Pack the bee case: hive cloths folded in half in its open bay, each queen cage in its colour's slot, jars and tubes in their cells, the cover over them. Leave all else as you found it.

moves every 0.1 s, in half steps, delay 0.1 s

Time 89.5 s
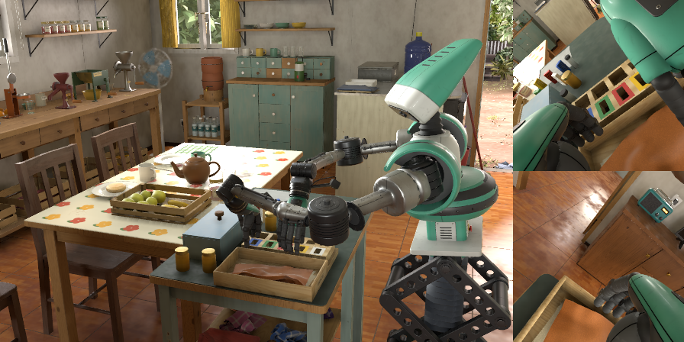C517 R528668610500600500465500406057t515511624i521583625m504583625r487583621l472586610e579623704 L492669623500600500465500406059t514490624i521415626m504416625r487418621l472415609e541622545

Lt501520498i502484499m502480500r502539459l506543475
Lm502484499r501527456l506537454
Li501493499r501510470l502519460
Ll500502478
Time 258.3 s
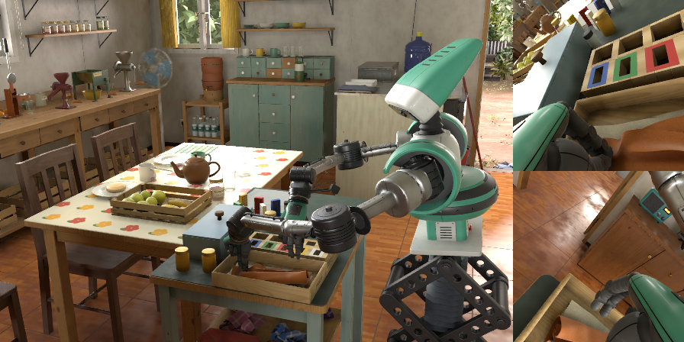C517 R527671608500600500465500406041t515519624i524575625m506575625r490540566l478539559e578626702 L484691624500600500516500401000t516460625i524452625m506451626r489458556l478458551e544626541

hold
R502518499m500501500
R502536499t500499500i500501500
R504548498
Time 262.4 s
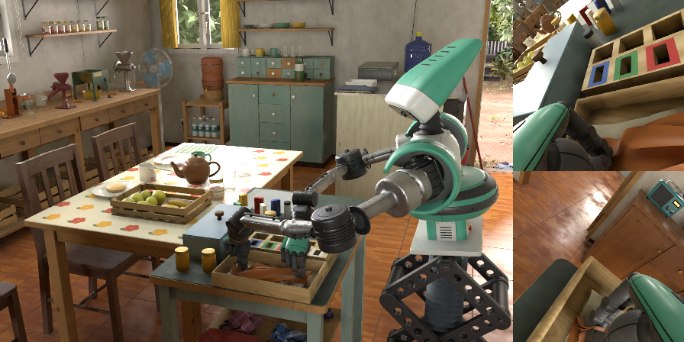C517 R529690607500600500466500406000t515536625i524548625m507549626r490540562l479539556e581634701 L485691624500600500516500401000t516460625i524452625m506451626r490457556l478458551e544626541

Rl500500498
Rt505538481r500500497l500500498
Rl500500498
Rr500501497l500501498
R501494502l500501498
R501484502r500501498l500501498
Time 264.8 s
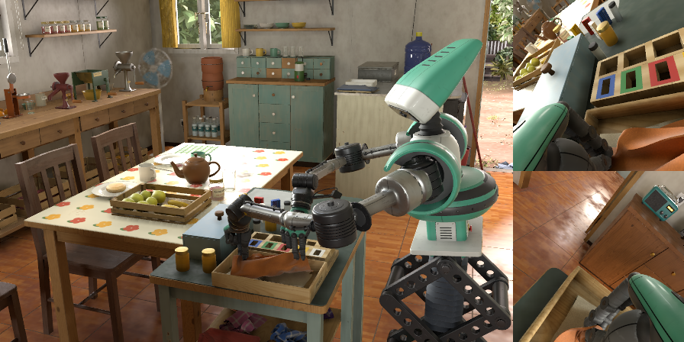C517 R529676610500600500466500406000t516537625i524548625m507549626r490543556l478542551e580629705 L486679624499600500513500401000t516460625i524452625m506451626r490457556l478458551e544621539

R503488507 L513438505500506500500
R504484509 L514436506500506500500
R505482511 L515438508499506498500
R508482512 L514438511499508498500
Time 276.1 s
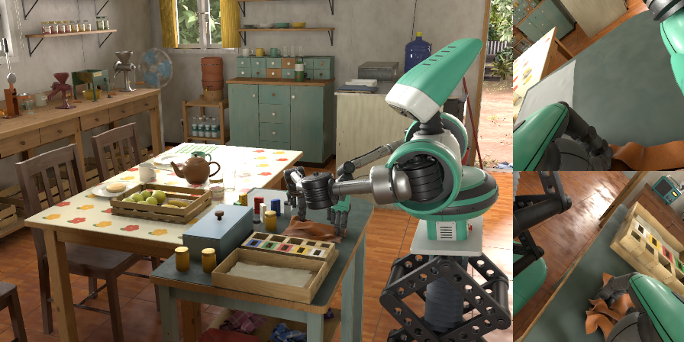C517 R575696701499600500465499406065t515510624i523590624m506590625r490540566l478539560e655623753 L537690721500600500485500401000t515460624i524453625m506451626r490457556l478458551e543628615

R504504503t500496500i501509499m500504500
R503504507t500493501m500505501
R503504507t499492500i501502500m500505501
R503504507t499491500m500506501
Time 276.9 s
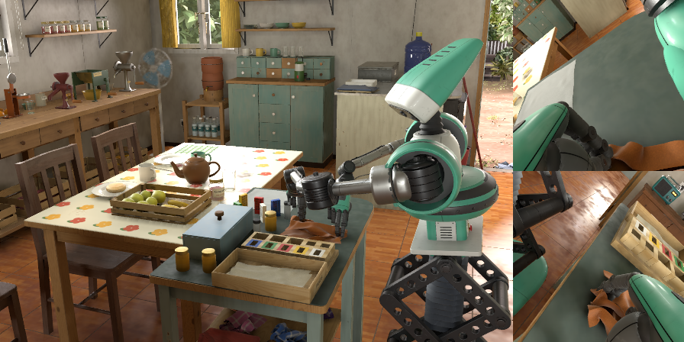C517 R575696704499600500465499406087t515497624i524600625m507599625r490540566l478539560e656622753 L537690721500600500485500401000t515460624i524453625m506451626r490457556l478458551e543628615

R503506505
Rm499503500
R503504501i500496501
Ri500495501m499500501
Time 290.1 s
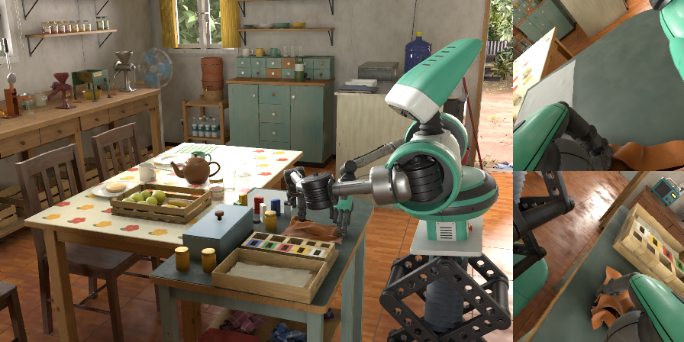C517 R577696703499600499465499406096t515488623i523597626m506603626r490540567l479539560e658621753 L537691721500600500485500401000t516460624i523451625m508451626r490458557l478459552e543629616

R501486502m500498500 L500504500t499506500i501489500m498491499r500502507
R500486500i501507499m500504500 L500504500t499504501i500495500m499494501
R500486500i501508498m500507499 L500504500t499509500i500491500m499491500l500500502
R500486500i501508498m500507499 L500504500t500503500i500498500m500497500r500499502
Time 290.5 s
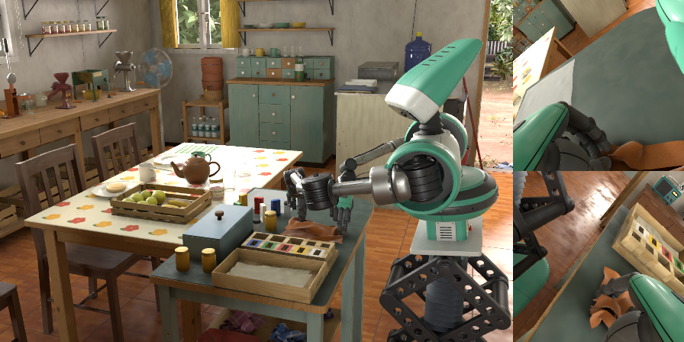C517 R577694704500600500465500406096t515488623i523601626m506601626r490540567l479539560e658620753 L537691721500600500485500401007t515464624i524442625m506442625r490460565l479461559e544629616

R500486500 L500504500t500507500i500494500m500493500
R500490500 L499504498t500510500i500490500m501490500r500500501
R502494499 Lt500512500i500489500m500489500
Li500492500
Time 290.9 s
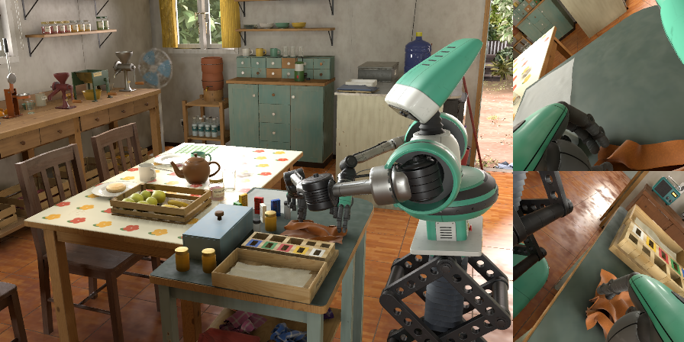C517 R577691704500600501465500406096t515488622i524605625m506606625r490540567l479539560e659619753 L537692721500600500485500401025t515473624i524433625m506433625r490460566l478461560e544630616

hold
Lm500499500
hold
hold
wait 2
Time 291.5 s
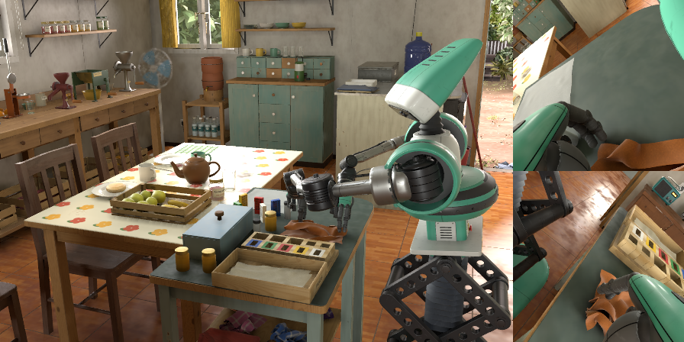C517 R577691704500600501465500406096t515488623i524605625m506606625r490540567l479539560e659619753 L537692721500600500485500401037t515479624i524428625m506428625r490460566l478461560e544630616

R500496500t500502501i500499500m500498500 L500492500
R501492502t500505502i500497501m500497500 L502482499
R501490502m500499500 L502476499
R501492502t500510503i500498501m500496501r500500498l500500499 L502476499
R501492502t500501500i500501499m500497500r500500499 L499478498
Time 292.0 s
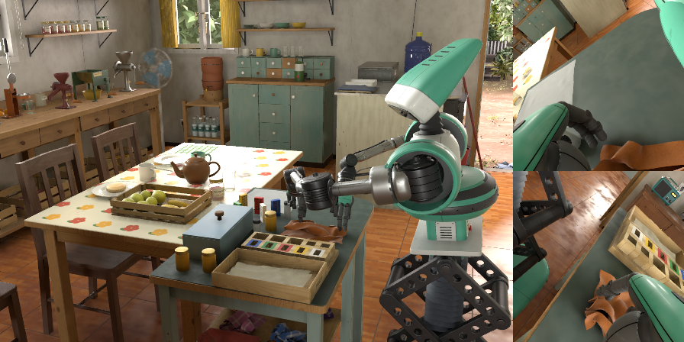C517 R578690704500600501465500406095t515493625i524601626m506604625r490540567l479539560e659618753 L537689721500600500485500401037t515479624i524428625m506428625r490460566l478461560e543628615

R501492502t500502500i500496500m500492500 L499478498
R501492502t500500499i500498499m500496500r500500501 L500480496
R501494502t500505500i500494500m500494500 L502482495t500499500
R501494502t500503500m500495500 L499484494
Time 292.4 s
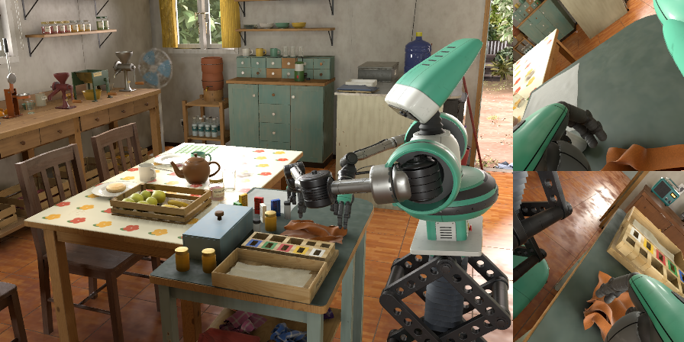C517 R578688705500600500465500406086t515497625i524597626m506597625r490540566l478539559e660618753 L537685720500600500485500401037t515479624i524428625m506428625r490460566l478461560e542626614

Rt500505500i500494500m500493500 L501484493502502499500t500497500i500503500m500502500
R500498500498500501500t500508500 L498486483504504498500t501495500i500502500r500500499
Rt500509500i500494500m500493500 L494488470508506498500t501486497i499507499m500506498r500500497l500500498e480498459
R498498501496500500500t500509500 L491490453510508497500t500497500i500504500m500504500r500499500l501500500
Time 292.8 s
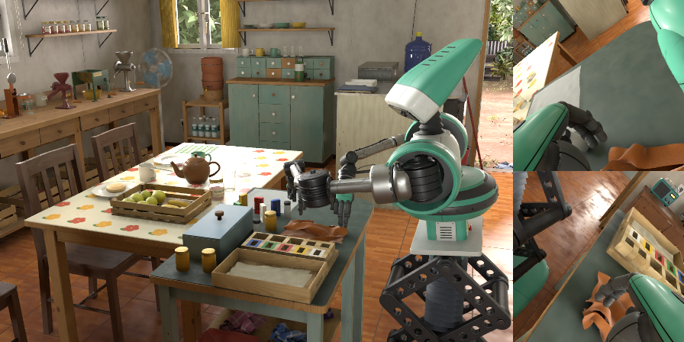C517 R578688705499600500465500406072t515504625i523591626m506590625r490540566l478539559e660618753 L537682718500600502483502401031t515475624i524430625m506429625r490460566l478461560e539625609

Rt500508500i500494500m500493500 L492490442510508497500t500495499m500503500r500499500l501500499
R500500500498500501500t500507500i500490500m500495500 L493490435510508497500t501488497i499507499m500506499r500499498l501500498
R500500500498500501500t500503500i500489500m500493500 L495490429510508497500t500499501i500503500m500502501r500500501l500500501
R500500500496500502500t500506500i500491500 L500494431510510497500t499501502i500504501m500503501l500500501
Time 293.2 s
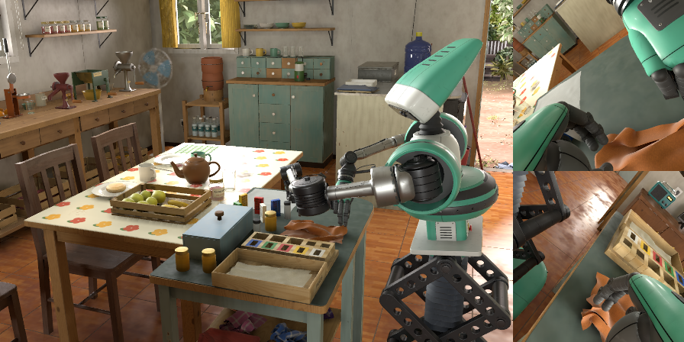C517 R578688705499600498465498406054t515513625i523582626m506583625r490540566l478539559e660618753 L535680706502599510478510403013t516464622i523437625m506436624r490459564l479461558e535627593

R500498500i500495500m500493500 L505496437510510497500t499504502i501502501m500502501
R500500500498500501500t500509500i500494500 L512498452509508496500t500499501i500504500m500505500e496506442
R500500500496500500500t500505500i500494500m500493500 L519498462507506497500t500496499i500503499m500502499
Rt500505500i500494500m500495500 L525500468507506497500t501484495i499508497m500507497r500500498l500500498
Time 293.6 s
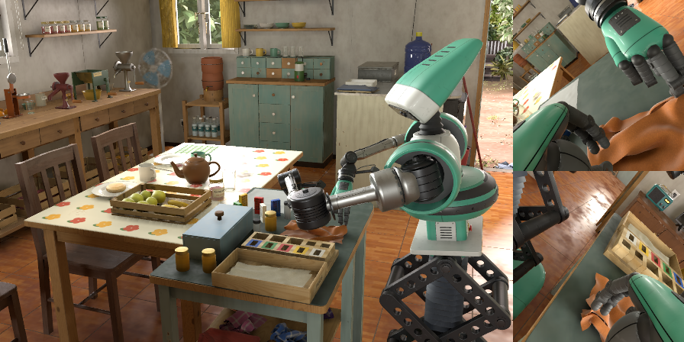C517 R577688705498600496465495406039t515520625i523573626m506576625r490540566l478539559e660618753 L537679695504598517472517405012t515467624i524440625m506439625r490459566l479461559e534629580

Rt500506500i500494500m500493500 L528502471505506497500t500497500i500503500m500504500r500501500l500501500
R500500500498500501500i500494500m500495500 L528504471505504497500t501496499i500502500m500502500r500500499l500500499
R499500498t500508500i500494500m500493500 L528504471505504497500t499507503i501497502m500498502r500500501l500500501
R499500498498500501500i500494500 L529504473505504497500t500503500i500499500m500499500
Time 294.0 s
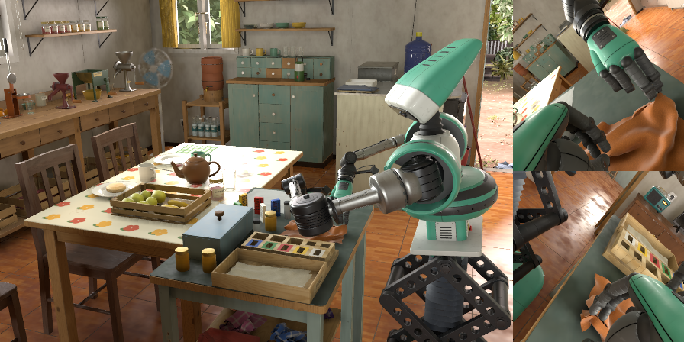C517 R577688705498600494465493407026t515526625i523566626m506568626r490540566l478539559e661618753 L543679689506598521470522407001t516460623i523444625m506443624r490460565l479461559e534631573

R499500498498500501500t500506500i500494500m500494500 L529506473505504497500t500494498i499504499m500504499r500500499l500500499
Rt500506500i500494500m500494500 L527506474505504497500t500499500i500502500m500501500r500500501l501500500
R499500498498500501500t500506500i500493500m500494500 L527508474505504497500t500499501i500503501m500503501
Rt500507499i500493499m500494499 L526510476t500501502i501503501m500503501r500500501
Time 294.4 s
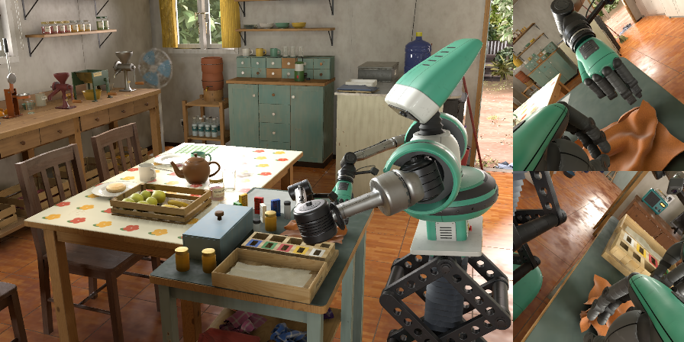C517 R577688705498600493465492407011t515534625i524558626m506561626r490540566l478539559e661618753 L549681683509597525467526409000t515459623i523445625m506444624r490460566l479461559e536633566

R498500496t500507499i500493499m500494499 L528512480504502498500t500498501i500505500
R497502495t499506500m500495500 L534514488t500496500m500505500
R497502495t499505500m500496500 L539516494504500498500t501491497i499506498m500504498r500500499e503504492
R497502495m500496500 L542518500t502479491i497511495m499510495r500500497l500500498
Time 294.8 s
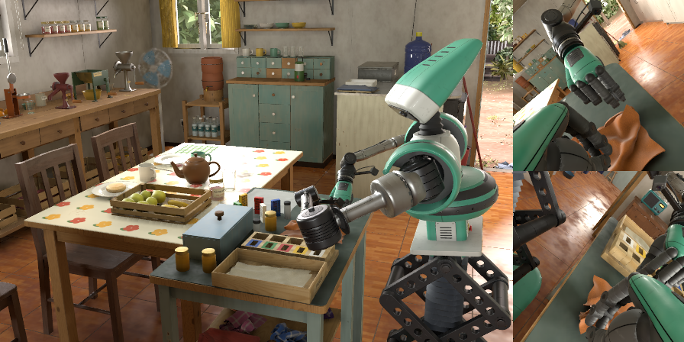C517 R577688704497600492465492407000t515541625i524552625m506554625r490540566l478539559e660618753 L555683680510596527466529410000t515459625i524449626m506448625r490460566l479461559e537635563

R497502493t501510496i499495498m500496498r500500499 L543522501502500499500t503475488i496513494m499511493
R497504493t503522490i497489496m499491495r500500497l501500498 L545522505502500499500t502485494i498508497m500507497r500500497l501500497
R497504493t503526488i496487495m499490494 L540520505502500499500t501495499i499503499m501502500r500500497l501499497
Rt502515494i497492497m499494497r500500497l501501497 L526512503502500499500t501500500i501501500m500500501r500500497
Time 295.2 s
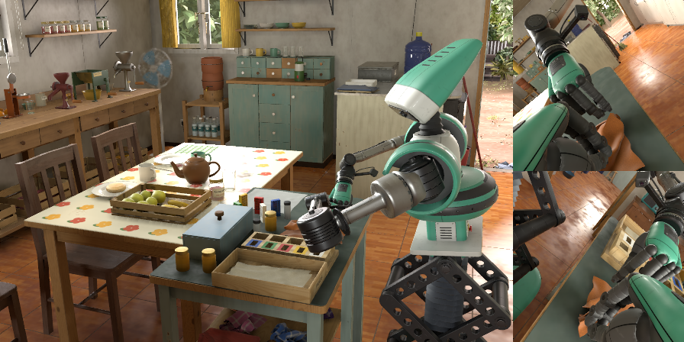C517 R576689703497600492465492407000t515545624i524550625m506551624r490540564l479539558e659619753 L564688681510595529467530411000t515455623i524450625m506450624r490460563l479461557e538637564

Rt501505498i499496498m500498499r500500497 Lt500499499m499500500r500500497l500500498
Rt501501499i501498499m500501500r500500497l501500498 Lr500499498l499499499
Rr500500497l500500498
Rt500502499r500501498l500500498 Li499502499
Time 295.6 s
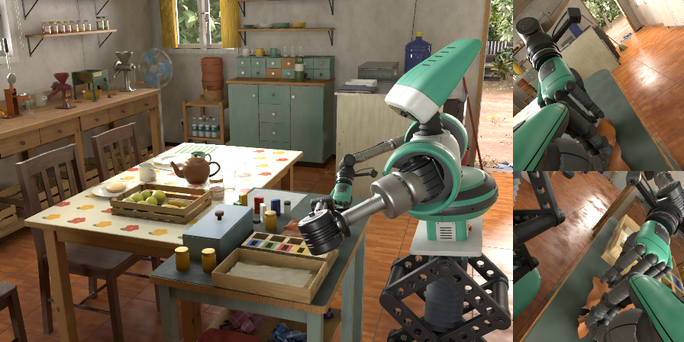C517 R576689702497600492465492407000t515544624i524551625m506553624r490540561l479540555e659619753 L566689681511595529467531411000t515457623i524449626m505449625r490459560l478459554e538638564

Rl500501499 Lr499499501l501500501
L500500500
hold
Rm500499500r500501501l500500501 Lm501501499
hold
R500500500 L500500500t501497499i499502499
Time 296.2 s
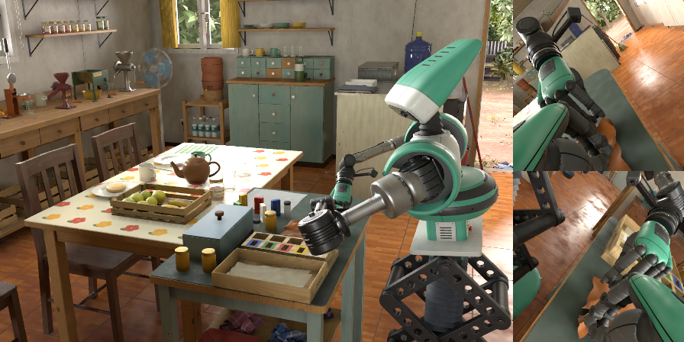C517 R576689702497600492465492407000t515544624i524551625m506553625r490541560l479541554e659619753 L566689681511595529467531411000t515457623i524450625m506449625r490458561l479459555e538638564

R499508498 L500510500
R498518496 L498520501
R500526496 L498526501
R500528496t501503499i499498499 L498526501
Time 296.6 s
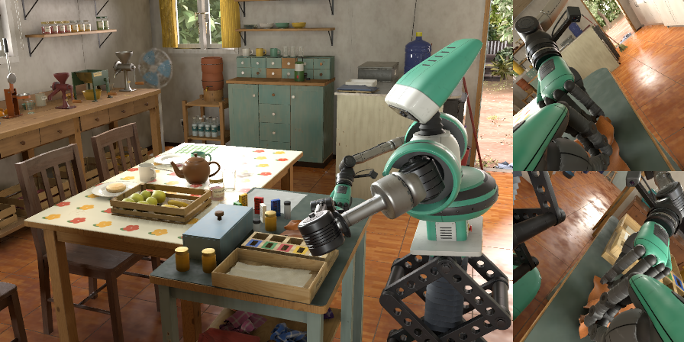C517 R575691702497600492465492407000t515544624i524551625m506553625r490542561l479541555e658621753 L566692681511595529467531411000t515457623i524449625m506449625r490458561l479459555e539639564

R498526496t502516494i497492497m500493497 L500526500
R498522496t504528487i495486494m499488493r499500499l500500499 L500524500
R501516497t505533482i495483492m499486492r499501497l500500498 L500514500t500497500i499504499
Lt501485495i497510497m499507497
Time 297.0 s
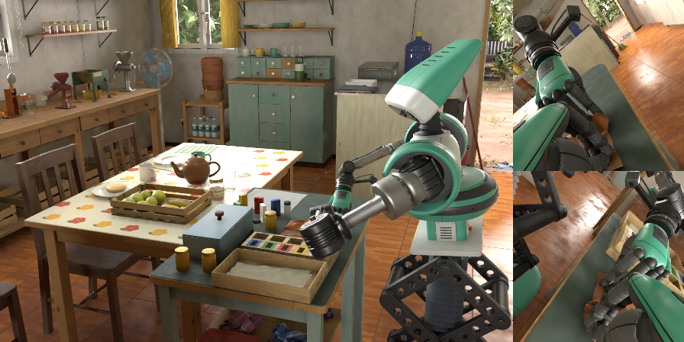C517 R575696701497600492465492407000t514548623i521551626m504549623r490542560l478541554e656622753 L566696681511595529467531411000t515457623i524449625m506449625r490458561l479459555e540641565

Rr500501497l500501498 L498508501t503473487i495516493m498513493r500500499l500500499
Rr500501498l500501498 Lt505467482i494519491m498516491r500499497l500500498
hold
Lt503468482m496515491r500499497l500499498
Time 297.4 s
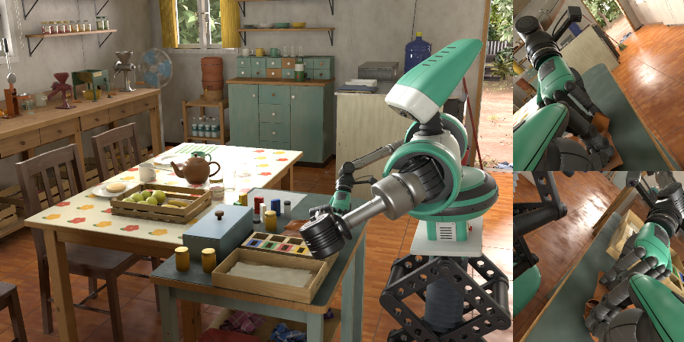C517 R575696701497600492465492407000t514548623i523550625m505549623r490543557l478542552e656622753 L565696681511595529467531411000t517453623i526452625m508451624r490458559l478459554e540641564

R505508506r500500499 Lr500499498l500499498
R509508514 Lm498515491r500499498
R511508519
R511508523i496482491
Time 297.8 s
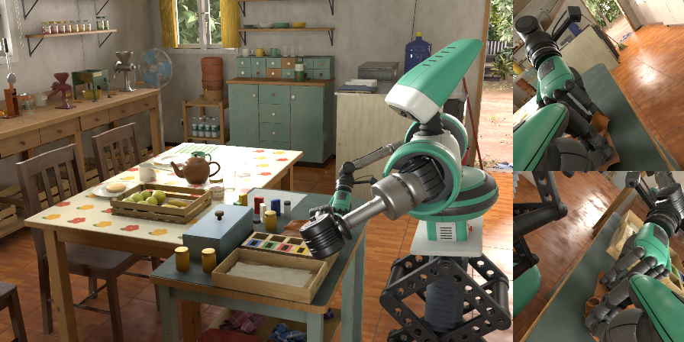C517 R576696702497600492465492407000t514548623i523550625m505549623r490543556l478542551e658622753 L566696681511595529467531411000t515452623i525452625m506451624r490457556l478458551e540641564

R510506524
R510506524
R510506526
R510506526
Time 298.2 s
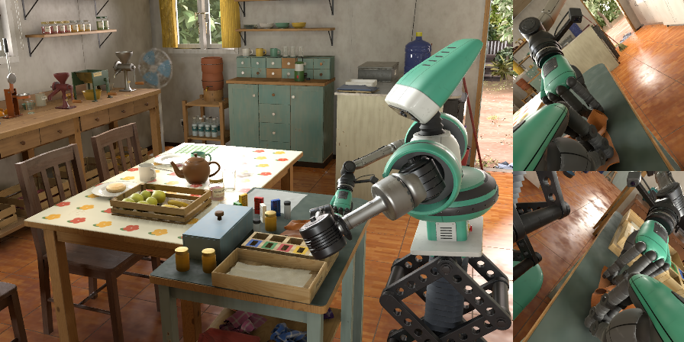C517 R577696706497600492465491407000t515548623i523550625m505549623r490543556l478542551e660620753 L566696681511595529467531411000t515452622i525452625m506451624r490457556l478458551e540641565

R510506526
R510506524
R510506524
R508506521
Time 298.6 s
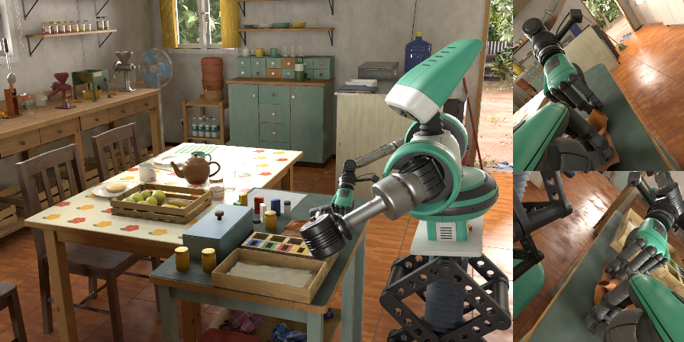C517 R579696710497600492465491407000t515548623i523550625m505549623r490543556l478542551e662619752 L566696681511595529467531411000t515452622i525452625m506451624r490457556l478458551e540641565

R507506514t504522487i497487494m499492495r500501498l500501498
Rt503514492i498491496m499496498
R503506505t502505497i499497499m500500501r500501498
Rt500489504i499503502m501507504r500501498l500501499
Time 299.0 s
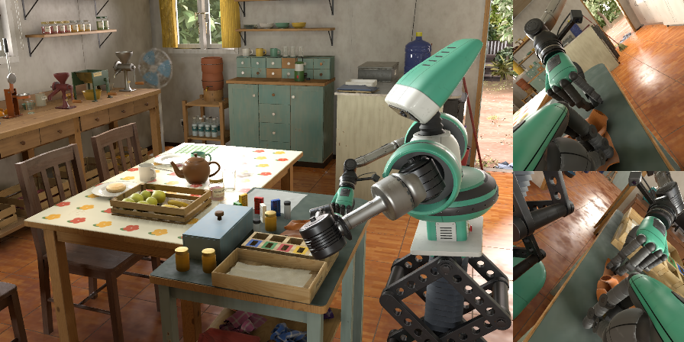C517 R580696712497600492465491407000t516556618i525547624m504546621r490544554l478543550e662619752 L566696681511595529467531411000t515452622i524452625m506452624r490457556l478458551e540641565

R499504503r500500501l501499501
R498494501t499491503r500499504l501498503
R500482500i501502501r500498505l501498504
R499474498t499491502r500498504l501499504
